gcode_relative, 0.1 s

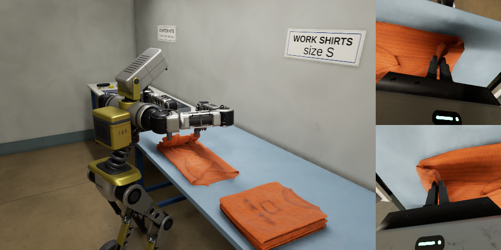R 456 -95 94, 11 32 -94, -33 -88 -34, 5. L 293 -23 98, 5 13 -99, 34 93 14, 8. Base. Camera -756 -1086 724, 71 62 -34, 66 -75 2

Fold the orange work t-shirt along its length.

T1 G91 G1 X1.2 Y8.2 Z-0.1 A0.2 B-0.3 C1.2 S4.4
T2 G91 G1 X0.1 Y4.8 Z0.2 A0.0 B0.0 C1.1 S7.9
M100 (base) 0.0 0.0 -1.0
